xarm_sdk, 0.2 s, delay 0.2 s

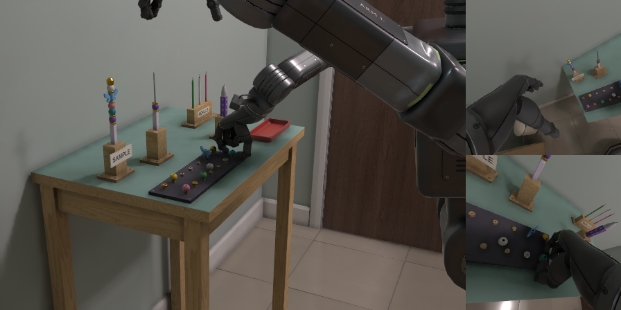R 489 -244 2, 0 0 -100, 88 -47 0, 15, tips 18 26 107, 17 68 108, 6 43 74, -10 40 66, -22 39 60. L 501 53 377, 0 0 -100, -100 0 0, 96, tips 15 12 123, 21 -106 124, 4 -106 125, -13 -107 122, -28 -104 102. Camera 155 1012 507, 24 -90 -36, -96 -26 1
right.set_servo_cartesian([489.2, -244.0, 1.9, -179.8, -0.2, 62.1])
right.set_gripper_position(131)
right.move_thumb(17.6, 25.6, 107.0)
right.move_index(17.5, 67.5, 107.5)
right.move_middle(5.8, 43.4, 73.9)
right.move_ring(-10.0, 40.0, 66.1)
right.move_little(-21.6, 38.8, 59.5)
left.set_servo_cartesian([501.5, 53.4, 376.8, 179.8, 0.1, -89.9])
left.set_gripper_position(850)
left.move_thumb(15.0, 12.0, 123.1)
left.move_index(21.1, -105.6, 124.2)
left.move_middle(4.0, -106.2, 125.3)
left.move_ring(-12.5, -106.9, 121.5)
left.move_little(-28.1, -104.4, 102.2)

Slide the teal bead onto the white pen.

right.set_servo_cartesian([489.3, -244.1, 1.8, -179.8, -0.2, 62.1])
right.set_gripper_position(58)
right.move_thumb(17.7, 31.6, 106.0)
right.move_index(17.5, 62.5, 107.5)
right.move_middle(5.7, 43.5, 74.1)
right.move_ring(-10.1, 40.7, 65.3)
right.move_little(-21.4, 38.8, 59.5)
left.set_servo_cartesian([501.5, 53.5, 376.8, 179.9, 0.0, -89.9])
